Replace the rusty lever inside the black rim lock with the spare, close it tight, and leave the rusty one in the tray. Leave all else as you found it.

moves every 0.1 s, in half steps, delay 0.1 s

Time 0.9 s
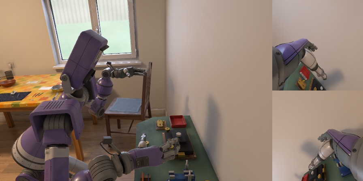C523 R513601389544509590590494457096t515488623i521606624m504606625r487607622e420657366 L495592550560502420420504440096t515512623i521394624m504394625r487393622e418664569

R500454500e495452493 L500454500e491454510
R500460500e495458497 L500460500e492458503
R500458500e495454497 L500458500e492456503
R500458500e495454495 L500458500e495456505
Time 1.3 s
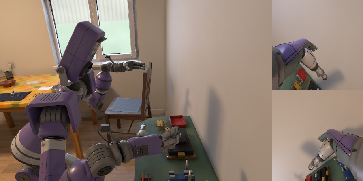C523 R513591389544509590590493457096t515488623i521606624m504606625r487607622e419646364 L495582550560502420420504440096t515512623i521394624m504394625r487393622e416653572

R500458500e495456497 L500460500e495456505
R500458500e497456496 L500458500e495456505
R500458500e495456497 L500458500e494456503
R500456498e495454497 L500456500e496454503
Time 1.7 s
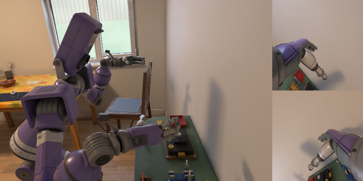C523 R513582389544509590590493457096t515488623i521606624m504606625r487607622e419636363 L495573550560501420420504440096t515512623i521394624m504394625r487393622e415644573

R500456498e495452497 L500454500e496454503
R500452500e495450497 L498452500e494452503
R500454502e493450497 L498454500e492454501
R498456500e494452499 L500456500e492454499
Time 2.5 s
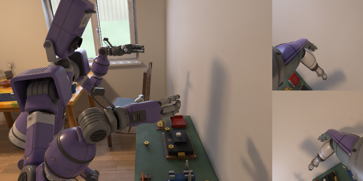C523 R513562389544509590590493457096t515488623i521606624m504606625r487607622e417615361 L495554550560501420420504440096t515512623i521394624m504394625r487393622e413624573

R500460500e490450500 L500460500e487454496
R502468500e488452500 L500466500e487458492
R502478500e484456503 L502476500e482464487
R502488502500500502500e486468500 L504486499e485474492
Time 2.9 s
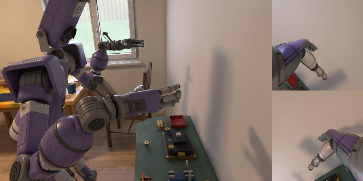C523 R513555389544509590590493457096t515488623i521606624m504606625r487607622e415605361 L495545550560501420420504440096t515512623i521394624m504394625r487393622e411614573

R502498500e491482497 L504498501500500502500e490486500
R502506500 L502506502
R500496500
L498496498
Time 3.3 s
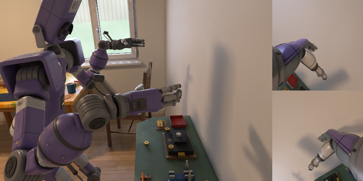C523 R514555389543509590590494457096t515488623i521606624m504606625r487607622e412601362 L496545550560502420420503440096t515512623i521394624m504394625r487393622e408611572

hold
hold
B506503500
B518508499
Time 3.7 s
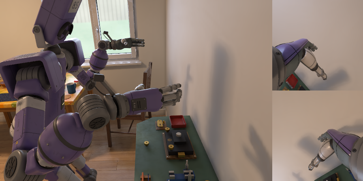C523 R514555389544509590590494457096t515488623i521606624m504606625r487607622e413601361 L496545550560502420420504440096t515512623i521394624m504394625r487393622e408611572

B533514499
L513504506 B544518498
B553522498
B555523498
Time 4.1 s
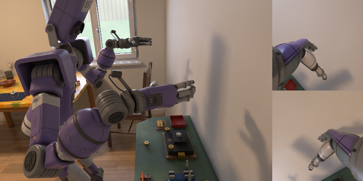C523 R528554395544509589590494456096t515488623i521606624m504606625r487607622e424600367 L511545556560502420420504440096t515512623i521394624m504394625r487393622e421611577

B554523498
B547520498
B540517498
B527511499
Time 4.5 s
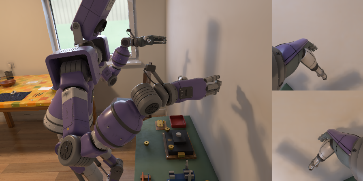C523 R550555404544509589590494456096t515488623i521606624m504606625r487607622e446600376 L534545565559502419419504441096t515512623i521394624m504394625r487393622e444611586

B512505500
hold
hold
hold
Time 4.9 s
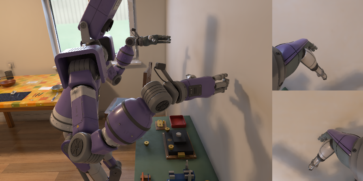C523 R554554406544509589590494456096t515488623i521606624m504606625r487607622e453600379 L538545566559502419419504441096t515512623i521394624m504394625r487393622e451611589

hold
hold
hold
hold
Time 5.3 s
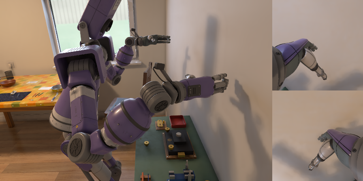C523 R554554406545509589590494456096t515488623i521606624m504606625r487607622e453600379 L538545566559502419419504441096t515512623i521394624m504394625r487393622e451611589

E501506
E503526
E505554
R500500500 E508576
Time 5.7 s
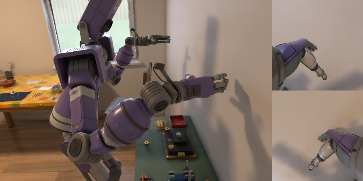C523 R554554406545509589590494456096t515488623i521606624m504606625r487607622e453600379 L538545566559502419419504441096t515512623i521394624m504394625r487393622e451611589

E508578
L500500500 E506556
hold
hold
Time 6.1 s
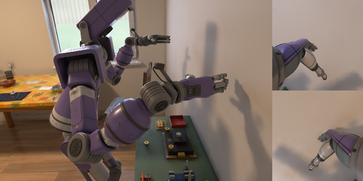C523 R554554406545509589590494456096t515488623i521606624m504606625r487607622e453600379 L538545566559502419419504441096t515512623i521394624m504394625r487393622e451611589

hold
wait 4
Rr500499500
Ri501500500m501500500r500482501
Ri502500500r501452490
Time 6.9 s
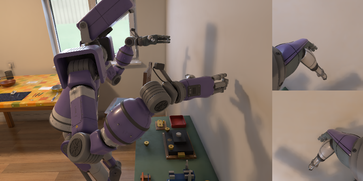C523 R554554406545509589590494456096t515488623i521606624m504606625r487605622e453600379 L538545566559502419419504441096t515512623i521394624m504394625r487393622e451611589

Ri502500500m502500500r502438461
Rr502457449
Rr502483462
Rr501498481
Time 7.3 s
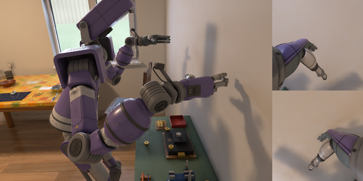C523 R554554406545509589590494456096t515488623i523606624m506606625r489541578e453600379 L538545566559502419419504441096t515512623i521394624m504394625r487393622e451611589

Rr500500492
Rr500500495
Li499500500m500505500r500501500
Li497500500m500529496r500518501
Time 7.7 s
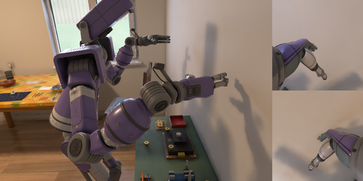C523 R554554406545509589590494456096t515488623i523606624m506606625r490540566e453600379 L538545566559502419419504441096t515512623i521394624m504394625r487393622e451611589

Li496500500m501553477r500547490
Li495500500m502552460r502562461
Lm502531456r503544450
Lm501511472r502518457
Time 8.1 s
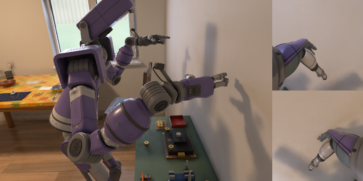C523 R554554406545509589590494456096t515488623i523606624m506606625r490540566e453600379 L538545566559502419419504441074t515512623i516395624m505451594r489453597e451611589

Lm500501489r501502480
Lm500500496r500500493
Lr500500498
Rt500502500i500495501m500498500 Lt500498501i500506502
Rt500507501i500490501m500493500 Lt500493502i500513502
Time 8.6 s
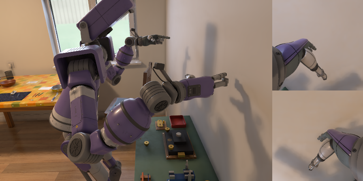C523 R554554406545509589590494456096t515488623i523606624m506606625r490540566e453600379 L538545566559502419419504441072t515512623i515395624m506456575r490460567e451611589

R500498500t500511501i501486501m500488500 L500498500t500488501i500516498
Rt500514501i501488500m500488500 Lt500487501i500512496
R500498500t500512500i500489500m500488500 L500498500i500509489
Rt500510500i500489500m500488500 Li501511485
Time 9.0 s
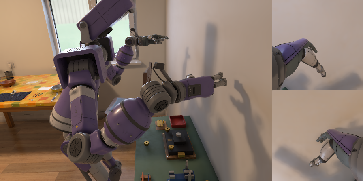C523 R554554406545509589590494456079t515499624i524591626m506595625r490540566e453600379 L538545566559502419419504441053t515502626i515412623m506456574r490460566e451611589

Rt500512500i500488500m500488500 Lt500499497i501510487
Rt500513500i500489500m500488500 Lt500495493i501510493
Rt500511500i500495500m500488500 Lt500490485i501509498
R500500500502500500500t500508500i500495500m500495500 Lt500489484i501510500
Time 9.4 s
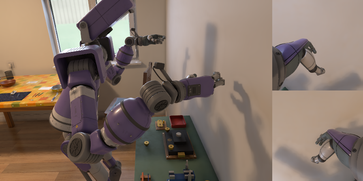C523 R554554406545509589590494456050t515514624i524577626m506580625r490540566e453600379 L538545566559502419419504441039t515495623i516425608m506456574r490460566e451610590

R501496506508498501500t500502500m500495500 Lt501490488i501505500
R500492512522496501500t500503500e499506504 Lt501490495i500504500
R499486518538494501500t500503499i500497499m500496499e495512509 Lt501490498i500502500
R497484523553492503500t501512497i499493498m500493498r500500497e494518513 Lt501493500i500501500
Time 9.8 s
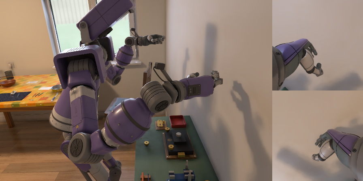C523 R554553407543502590590497457037t515520624i524572626m506572625r490540566e453601379 L538545566559502419419504441021t516481607i517434608m506456574r490460566e451610590

R497480523570488507500t500501500i499500500m501500500r499500500e495522519 Lt500496498i501508497m500500499r500500498
R497478519584484509500i500502501m500502501r500500501e493526523 Lt500501500i500501500m500500501r500499500
R497476510596482511500e491530525 Lt501498500m500500501r500500501
R498484498611478515500e488534530 Lt501498500i500501500r500500501
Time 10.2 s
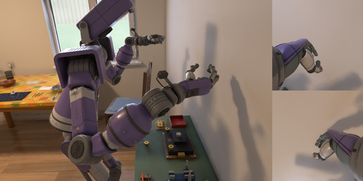C523 R553547411537461584593519469030t515525624i523570625m506570625r490540566e452605383 L538544566559502419419504441011t517474606i518439607m506456574r490460565e451610590

R500496484622474519500t500499500e485536534 Lt501489496i502510495m500500497r500500498
R502512471632472522500 Lt500498500i500499500m500500499r500500499
R507536463643470525500 Lm500500501r500500501
R510562458647468526500 Lm500500502r500500501
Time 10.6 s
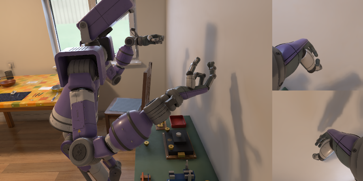C523 R553544406535411530590541515033t515523624i524571626m506571625r490540566e449613390 L538545566559502419419504441003t518467604i519442605m506456573r490460565e451610590

R515592462651468526500
R514618472653472527500e478532547
R511644490657476529500e474528544
R502658512653482527500e474524544
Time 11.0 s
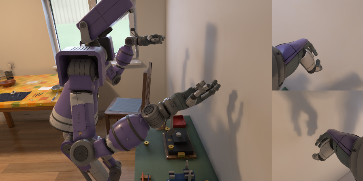C523 R557563395554435446575508566034t515523624i524571626m506571625r490540566e444620400 L538545566559502419419504441009t517470606i518436607m506456574r490460566e451610590

R493664535647488526500e474524548
R484660557639494529500e476520546
R472654577634500532500e476516544
R463634586617506530500e477512540
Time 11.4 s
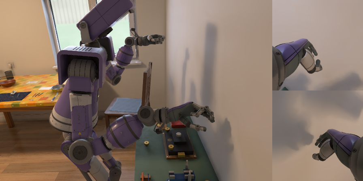C523 R556601401565525429573453550034t515523624i524571626m506571625r490540566e438625410 L538545566559502419419504441009t517470606i518436607m506456574r490460566e451611590

R456618593605510532500e479512537
R454594589589510530500e482510533
R455576585577510530500e486508528
R459556570560510526500e489504522
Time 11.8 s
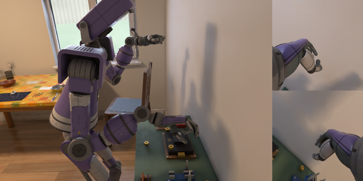C523 R546628422550581468586449505034t515523624i524571626m506571625r490540566e434628419 L538545566559502419419504441009t517470606i518436607m506456574r490460566e451611590

R468538557545508520500e492502517
R477524538528506514500e495502511
R487514520515504508500e499502504
hold
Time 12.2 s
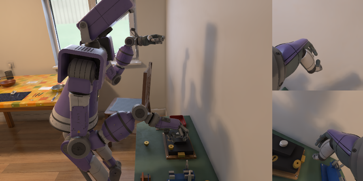C523 R539638435536593496592464484034t515523624i524571626m506571625r490540566e431629423 L538545566559502419419504441009t517470606i518436607m506456574r490460566e451610590

hold
hold
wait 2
L504506497504500501500
L509520495512500500500
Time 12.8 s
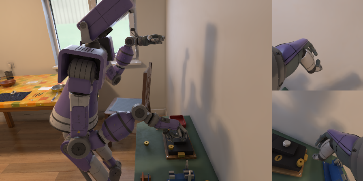C523 R538638436535594498592466482034t515523624i524571626m506571625r490540566e431629423 L538545566559502419419504441009t517470606i518436607m506456574r490460566e451610590

L515536492522500501500
L520554487533502502500e491506493
L524572481545504504500e491508491
L527588478553506505500e487508492
